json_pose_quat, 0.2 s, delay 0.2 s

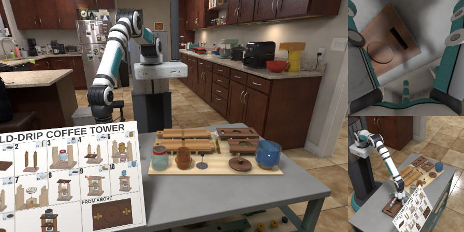R 673 -245 63, 0 0 -100, 100 -1 0, 158, tips 0 -118 127, 112 -37 129, 53 73 147, -53 73 147, -111 -36 130. Base. Camera 1380 -133 502, -91 19 -37, 21 98 -2
{"arm": {"position": [0.673, -0.245, 0.063], "rotation": [0.001, -0.711, -0.703, 0.000], "gripper": 0.158, "thumb": [0.000, -0.118, 0.127], "index": [0.112, -0.037, 0.129], "middle": [0.053, 0.073, 0.147], "ring": [-0.053, 0.073, 0.147], "little": [-0.111, -0.036, 0.130]}, "base": [0.000, 0.000, 0.000]}

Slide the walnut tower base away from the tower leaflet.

{"arm": {"position": [0.661, -0.265, 0.060], "little": [-0.112, -0.037, 0.129]}}
